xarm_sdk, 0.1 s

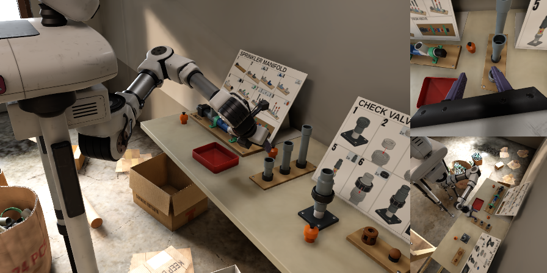R 694 -100 121, 64 22 -74, 32 -95 0, 57. Base. Camera 38 -832 664, 47 75 -47, 85 -52 1
arm.set_servo_cartesian([693.9, -99.7, 120.9, 180.0, -42.6, 18.8])
arm.set_gripper_position(439)
base.move(0.0, 0.0, 0.0)

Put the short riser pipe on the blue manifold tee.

arm.set_servo_cartesian([685.8, -122.8, 111.4, 179.8, -43.0, 11.2])
